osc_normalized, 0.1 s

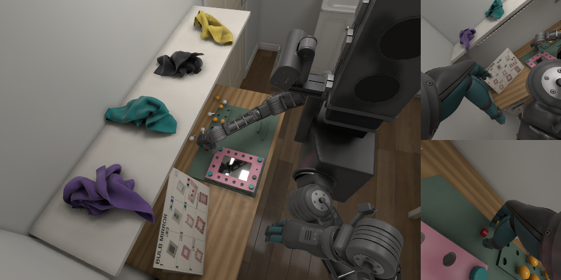R 567 -87 45, -4 -18 -98, 100 5 -5, 22, tips 15 21 124, 15 72 126, 6 44 74, -10 40 66. L 71 374 574, 0 0 -100, -100 0 0, 96, tips 15 12 123, 21 -106 124, 4 -106 125, -13 -107 122. Base. Camera 159 537 1250, 28 -47 -84, -93 -36 -11

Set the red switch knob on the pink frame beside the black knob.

[-0.001, -0.025, -0.003, 0.184, 0.009, 0.011, 0.56, 0.000, 0.000, 0.000, 0.000, 0.000, 0.000, 0.000, 0.000, 0.000, 0.000, 0.000, 0.000, 0.000, 0.000, 0.000, 0.000, 0.000, 0.000, -1.00, 0.000, 0.000, 0.000, 0.000, 0.000, 0.000, 0.000, 0.000, 0.000, 0.000, 0.000, 0.000, 0.000, 0.000, 0.000]
